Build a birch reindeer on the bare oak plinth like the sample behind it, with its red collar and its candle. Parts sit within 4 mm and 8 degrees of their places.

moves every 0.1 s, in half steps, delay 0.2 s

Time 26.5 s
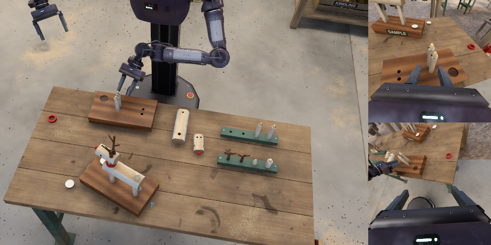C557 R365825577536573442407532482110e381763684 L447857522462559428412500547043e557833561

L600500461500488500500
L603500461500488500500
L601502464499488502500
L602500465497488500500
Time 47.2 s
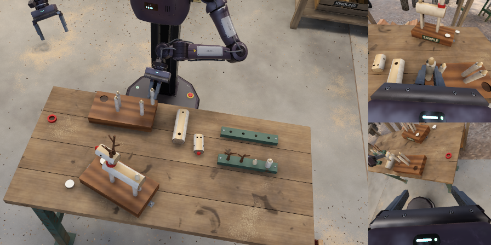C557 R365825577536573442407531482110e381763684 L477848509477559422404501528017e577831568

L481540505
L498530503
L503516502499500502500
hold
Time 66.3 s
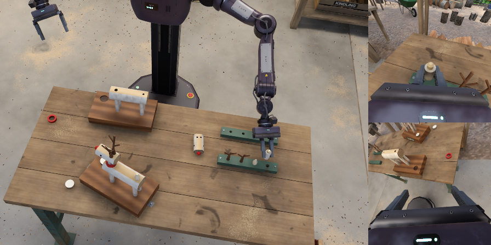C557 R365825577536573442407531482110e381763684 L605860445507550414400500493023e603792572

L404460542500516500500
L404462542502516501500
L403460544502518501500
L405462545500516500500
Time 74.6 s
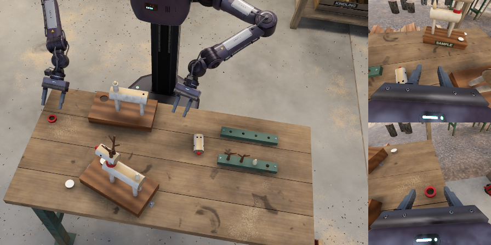C557 R363873507482559421403501523072e356792626 L511850486466557425409500541041e602786570

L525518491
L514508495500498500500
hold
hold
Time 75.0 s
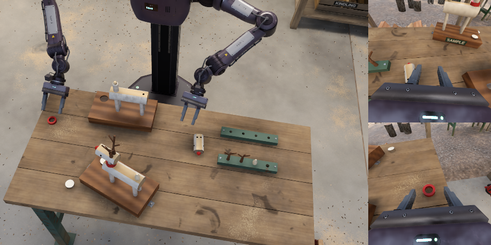C557 R362877505482559421403501523072e357794623 L520857482471558424407500536041e603788572

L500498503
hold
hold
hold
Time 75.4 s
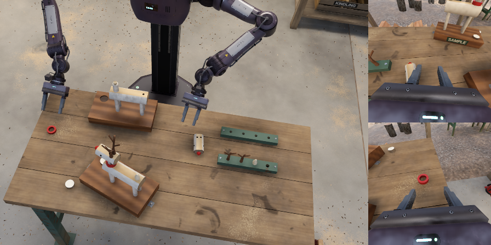C557 R362877505482559421403501523072e357794623 L520858482471558424406500535041e603788572

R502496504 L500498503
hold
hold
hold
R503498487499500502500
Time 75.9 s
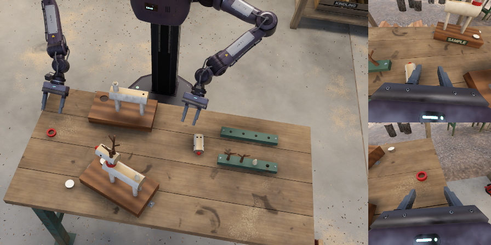C557 R362877505482559421403501523072e357794623 L520857482471558424406500535041e603788572

R505498471
R508498453496500502500
R510498442496500502500e514518443
R511500440496500502500e515514444
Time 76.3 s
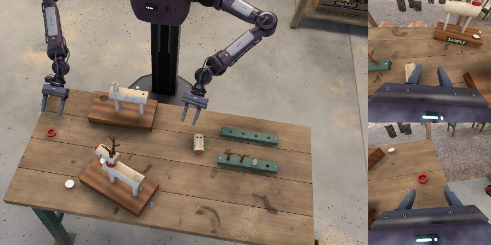C557 R363876501481558421403500523072e357795621 L520857482471558424406500535041e603788572

R510498445496500502500 L500500503
R508498460496500502500
R505496476
R502498491
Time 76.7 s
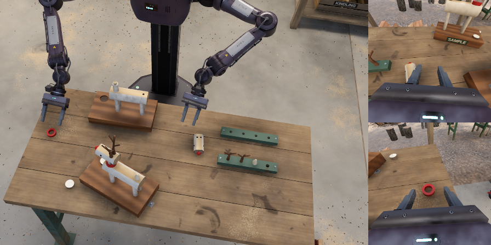C557 R365877488481555419403499523072e360799610 L520858482471558424406500535041e603788572

hold
R502498501
hold
hold
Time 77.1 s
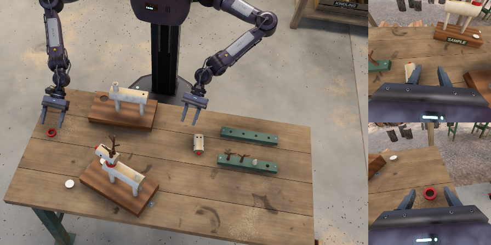C557 R365877486480554418403499523072e361800607 L520857482471558424406500535041e603788572

hold
R500508497
R497520490498500499500
R497530485
R495532484
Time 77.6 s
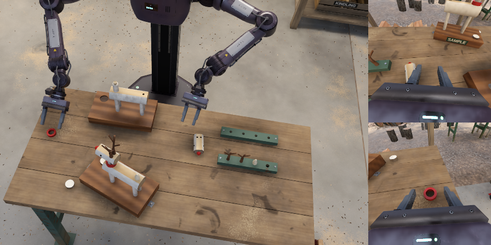C557 R365878485480554418403499523072e362800606 L520857482471558424406500535041e603788572

R497526488
R498516493
R500506497
hold
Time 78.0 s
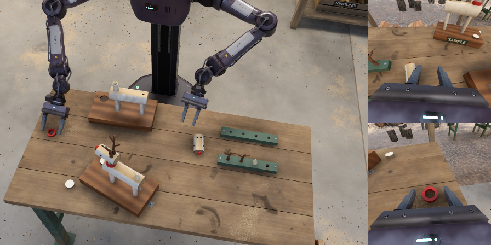C557 R364885481481554418403500523072e365804602 L520858482471558424406500535041e603788572

R500498503
R500498503500500500466
hold
hold
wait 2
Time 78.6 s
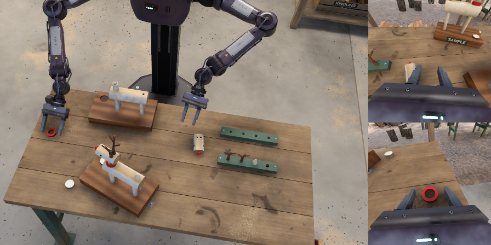C557 R364886481481554418403500523072e365805601 L520858482471558424406500535041e603788572

hold
hold
R500498503500500500495
hold
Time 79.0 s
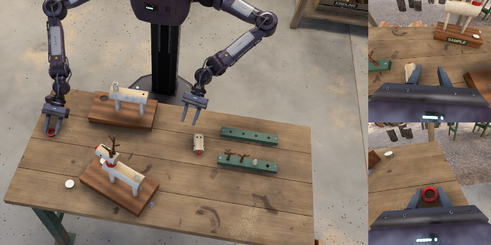C557 R364886481481554418403500523041e365805601 L520858482471558424406500535041e603788572

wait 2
R502482501
R503462502
R512442507500496500500
R525430514500490500500
R547428524500482500500
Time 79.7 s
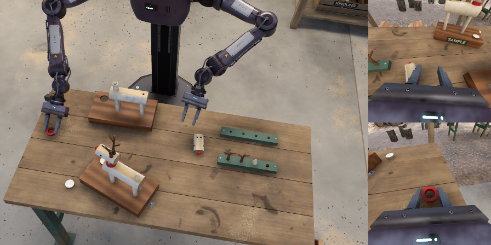C557 R364882481481554418403500523040e364803602 L520858482471558424406500535041e603788572

R566434533500476500500
R573436536500472500500
R576436539500470500500
R579436538500470500500
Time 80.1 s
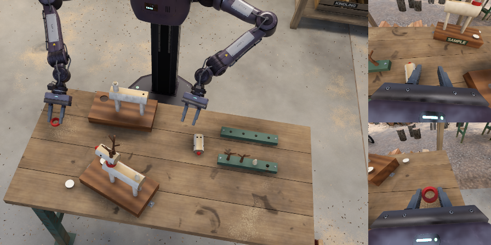C557 R373867486491554417401500511040e359796611 L520857482471558424406500535041e603788572

R578438537500472500500
R578438540500470500500
R577436541498470499500
R577436541500472500500
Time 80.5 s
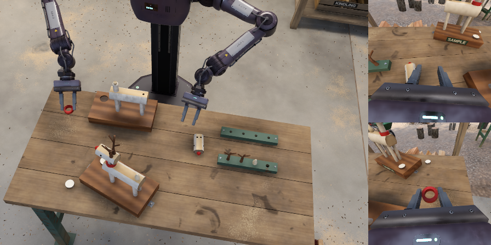C557 R390853494509554417401500489040e357791619 L520857482471558424406500535041e603788572

R576438539501472498500
R576438539501470498500
R577438541500470500500
R577438541500470500500
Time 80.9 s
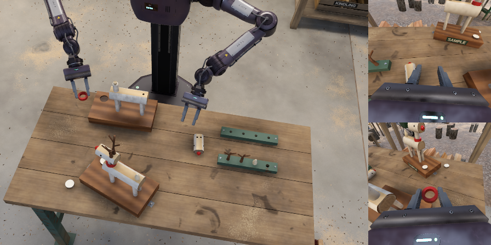C557 R407840503527554420405500468040e356787626 L520857482471558424406500535041e603788572

R575438540500472500500
R575442537500472500500
R574450532500474500500e499488479
R566472513500480500500e502492464
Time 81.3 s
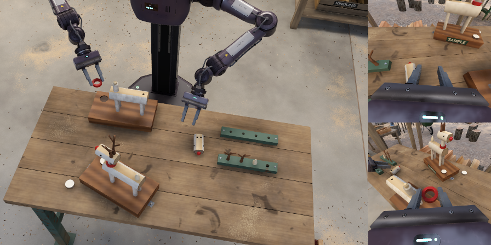C557 R423826512544554428415500447040e355785627 L520858482471558424406500535041e603788572

R558496494500486500500e505500451
R541508483e505504454
R524510485
R510506493
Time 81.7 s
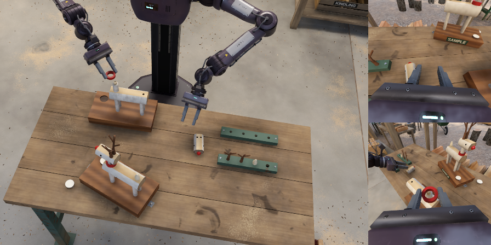C557 R438820515555554436424500435040e356784621 L520858482471558424406500535041e603788572

hold
hold
hold
hold
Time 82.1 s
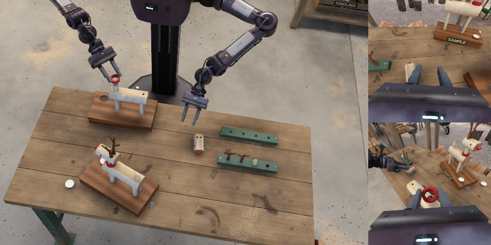C557 R441822512555554437425500434040e357784617 L520858482471558424406500535041e603788572

hold
R499498502
R499498502
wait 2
R500512500
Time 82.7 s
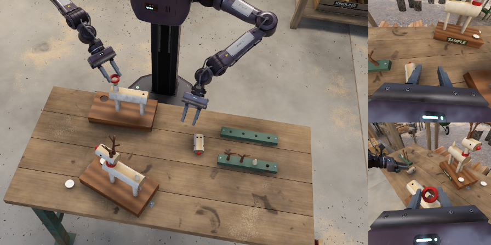C557 R441822512555554437424500434040e357784617 L520858482471558424406500535041e603788572

R500524500502498501500
R502526501
R500522503
R499520502
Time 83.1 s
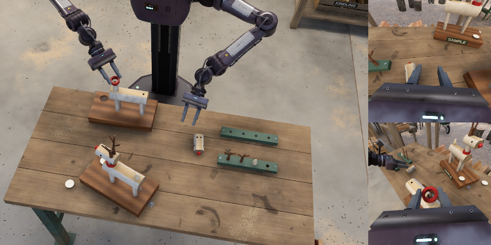C557 R441825512555555437425500434040e357785616 L520858482471558424406500535041e603788572

R499518502
R500510503
hold
hold
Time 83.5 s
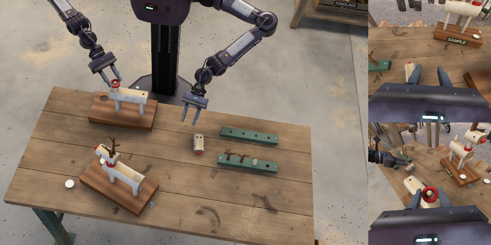C557 R441830512555555438425500434040e357786616 L520858482471558424406500535041e603788572

hold
hold
R500498503
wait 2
R500510503
R500524503
R500532503
R500534503
